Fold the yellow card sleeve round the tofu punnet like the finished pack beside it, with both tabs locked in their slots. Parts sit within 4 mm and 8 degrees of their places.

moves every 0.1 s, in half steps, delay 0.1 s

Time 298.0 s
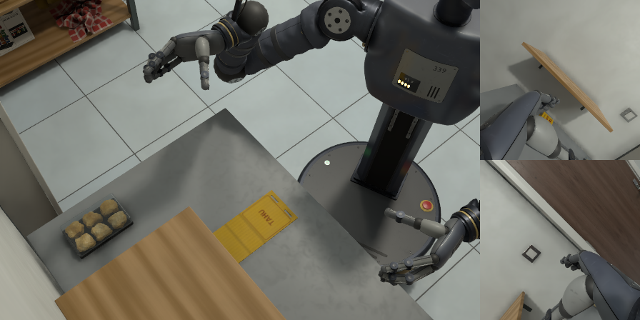C559 R472725431475508404403497525096t515488623i521606624m504606625r487607622l472604602e499797500 L570743352403512520521505598096t515512623i521394624m504394625r487393622l472396602e656809390

hold
R500496500 L500496500
R500486500e500486500 L500486500e500486500
R500472500e502472501 L500472500e502472501
R502458501e500458500 L502458501e500460500
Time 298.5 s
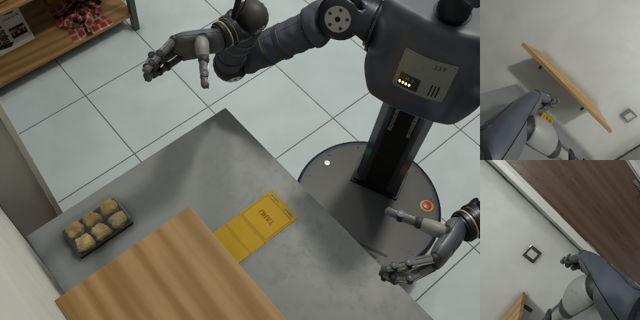C559 R472723430475508404403497525096t515488623i521606624m504606625r487607622l472604602e498795500 L570741352403512520521505598096t515512623i521394624m504394625r487393622l472396602e656808390

R502448501e495450497 L502450501e496454496
R500448500e495450497 L500448500e496452496
R500454500e498454499 L500452500e499454497
R500458500e500458500 L500456500e500456500
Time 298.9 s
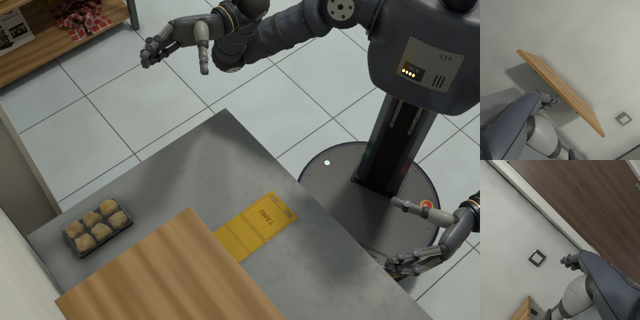C559 R472712430475508404403497525096t515488623i521606624m504606625r487607622l472604602e498785499 L570731352403512520521505598096t515512623i521394624m504394625r487393622l472396602e655798389

R502458501e500458500 L500458500e502458501
R500456500e500456500 L500456500e500458500
R500458500e500458500 L500458500e502458501
R500458500e500458500 L500458500e502460501
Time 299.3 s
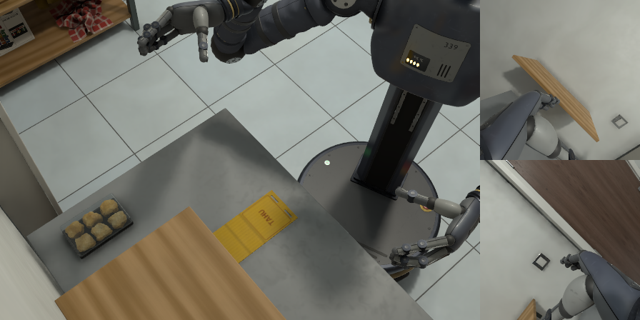C559 R472703430475508404403497525096t515488623i521606624m504606625r487607622l472604602e498776499 L570721352403512520521505598096t515512623i521394624m504394625r487393622l472396602e655789389

R500458500e500458500 L502460501e500460500
R500458500e500460500 L502460501e499460502
R502462501e504464502 L500462500e501462503
R502472501e511472505 L500470500e505466507
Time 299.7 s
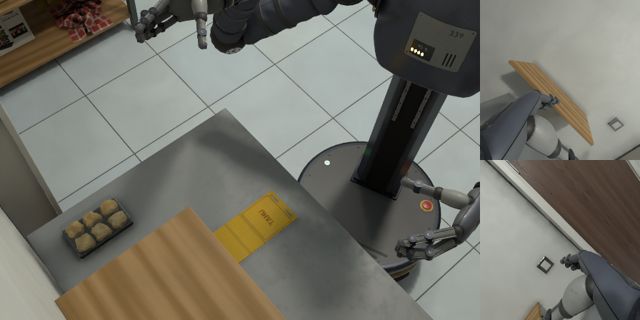C559 R472694430475508404403497525096t515488623i521606624m504606625r487607622l472604602e497767499 L570713352403513520521505598096t515512623i521394624m504394625r487393622l472396602e655780389

R500484500e509484504 L500484500e505480507
hold
hold
hold
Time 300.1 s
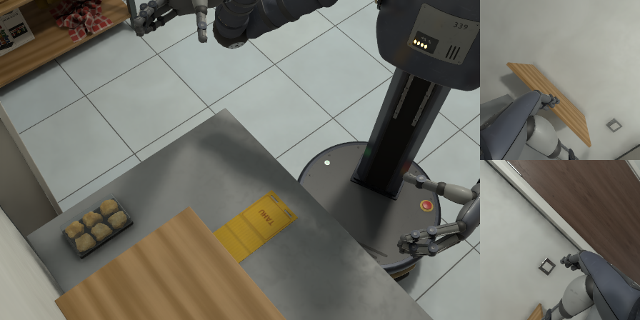C559 R472691431475508404403497525096t515488623i521606624m504606625r487607622l472604602e499763500 L570710352403513520521505598096t515512623i521394624m504394625r487393622l472396602e656775390

hold
hold
B505500501
B519500505
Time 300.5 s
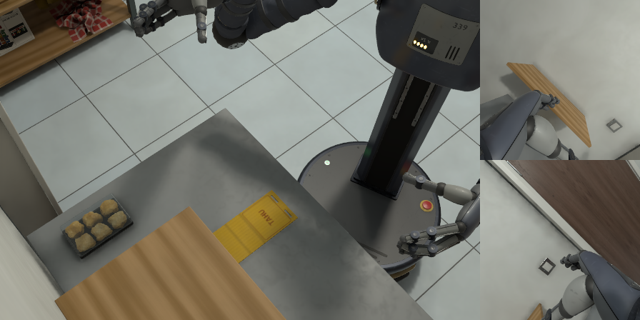C559 R472691430475508404403497525096t515488623i521606624m504606625r487607622l472604602e499763500 L570710352403512520521505598096t515512623i521394624m504394625r487393622l472396602e656775390

B534500509
B543500511
B541500511
B530500508
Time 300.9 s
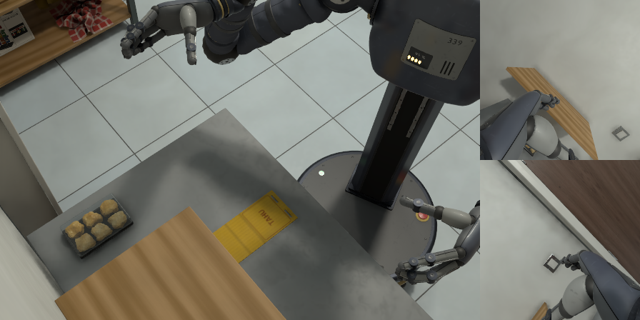C559 R466691414477508403403497523096t515488623i521606624m504606625r487607622l472604602e493763487 L566710337402513517518504598096t515512623i521394624m504394625r487393622l472396602e652775380

B514500504
hold
hold
hold
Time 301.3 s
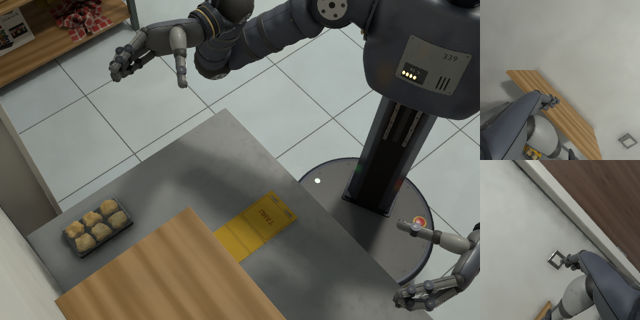C559 R465691407478508403402497522096t515488623i521606624m504606625r487607622l472604602e489763477 L566710332402512517517505598096t515512623i521394624m504394625r487393622l472396602e650775373

hold
hold
L497504494
hold
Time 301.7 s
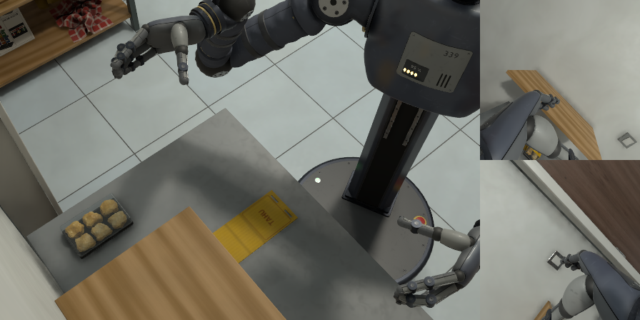C559 R464692407478509403402497522096t515488623i521606624m504606625r487607622l472604602e489763478 L565710331402513516517504598096t515512623i521394624m504394625r487393622l472396602e650775373

hold
hold
hold
Lt507496501i500497499m500499500
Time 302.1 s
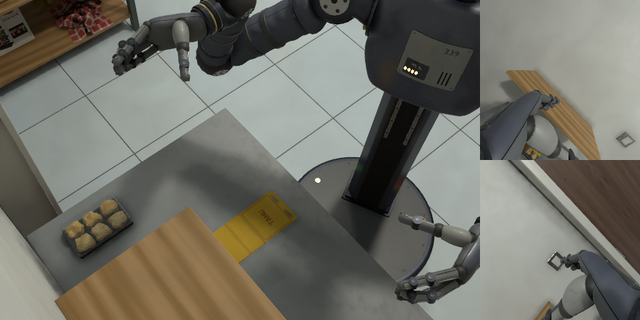C559 R465691408478508403402497522096t515488623i521606624m504606625r487607622l472604602e489763478 L566709333402512517517505598096t515512623i521394624m504394625r487393622l472396602e650775373

Lt537473501i501491496m500491499r500496499
Lt558443487i503475486m500478495r499487495l497496497
Lt552417467i505469479m500461482r497472485l494491493
Lt513411453i505469475m500464479r495469480l490484486
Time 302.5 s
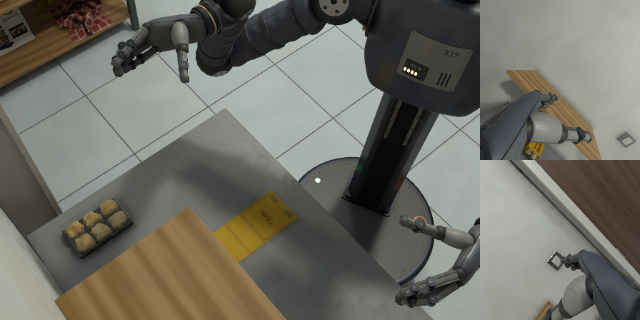C559 R465691408478508403402497522096t515488623i521606624m504606625r487607622l472604602e489763478 L566710332402512517517505598083t562477620i523379617m504379623r487385619l471395602e650775373

Lt487436462m501480487l491484485
Li501497496m501493493r498491492l494492492
Lt489490495i500501501m500501501l497497497
Lt493502505i501510510m500524515r501513510l499501500
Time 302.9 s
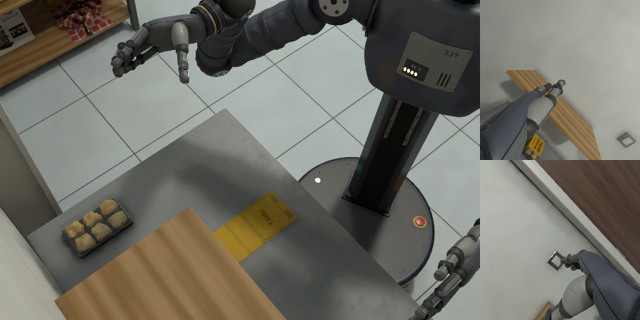C559 R465691408478508403402497522096t515488623i521606624m504606625r487607622l472604602e489763478 L566710332402512517517505598031t562400576i527359600m505351606r483358601l462382591e650775373

Lt490510513i502518514m500581514r503556520l502525513
Lt482517516i503524516m501605474r506596494l511567505
Lt478519515i502518511m501582446r507589454l516578472
Lt482510505r503550439l513554453
